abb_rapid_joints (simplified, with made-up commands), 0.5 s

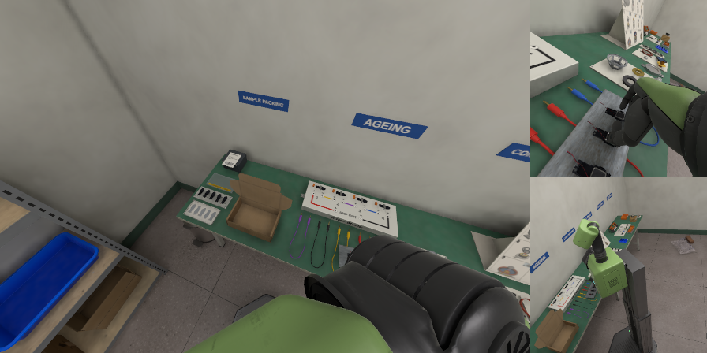R joints -43 41 79 -58 153, 60 -570 26, 17 -16 -97, -59 -81 3, 15, tips 17 25 107, 17 69 108, 6 43 74, -10 40 66. Torso joints 906. Base. Camera 119 -34 857, 57 -28 -77, -44 -90 0
MoveAbsJ [-42.6,40.8,79.0,-58.1,152.9], v10, fine, tool0;
g_MoveTo 15.4;
Set_thumb [17.2,25.5,106.7];
Set_index [17.2,68.6,107.7];
Set_middle [5.7,43.2,74.2];
Set_ring [-9.8,40.2,66.4];
Set_torso [906.3];
Set_base [0.0,0.0,0.0];

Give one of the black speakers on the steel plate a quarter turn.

MoveAbsJ [-43.5,41.7,77.5,-55.2,152.0], v30, fine, tool0;
g_MoveTo 15.1;
Set_thumb [17.2,25.8,106.3];
Set_index [16.9,68.0,107.9];
Set_middle [5.7,43.2,74.1];
Set_ring [-9.8,40.2,66.5];
